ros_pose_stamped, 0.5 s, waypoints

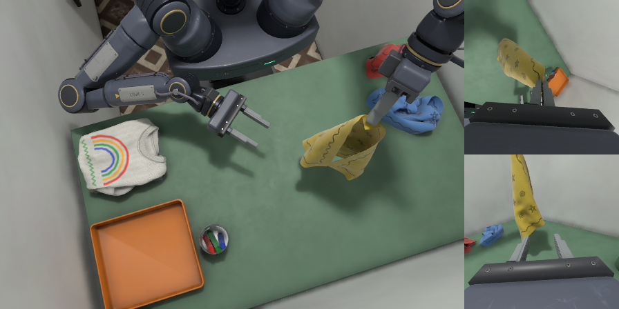R 418 -59 171, 73 67 -14, 67 -74 0, 50. L 511 117 394, 37 -44 -82, 53 -62 57, 2. Base. Camera 653 -196 984, -24 7 -97, 29 96 0
right_pose: {position: {x: 0.4178, y: -0.0588, z: 0.1712}, orientation: {x: -0.704, y: -0.272, z: -0.612, w: 0.238}}
right_gripper: {position: 0.0504}
left_pose: {position: {x: 0.5113, y: 0.1173, z: 0.3943}, orientation: {x: 0.895, y: 0.329, z: 0.102, w: 0.282}}
left_gripper: {position: 0.0020}
base: {forward: 0.0000, left: 0.0000, turn_left: 0.000}

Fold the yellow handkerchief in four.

right_pose: {position: {x: 0.4189, y: -0.0588, z: 0.1736}, orientation: {x: -0.706, y: -0.274, z: -0.610, w: 0.235}}
left_pose: {position: {x: 0.5114, y: 0.1168, z: 0.3960}, orientation: {x: 0.897, y: 0.320, z: 0.102, w: 0.285}}
left_gripper: {position: 0.0030}
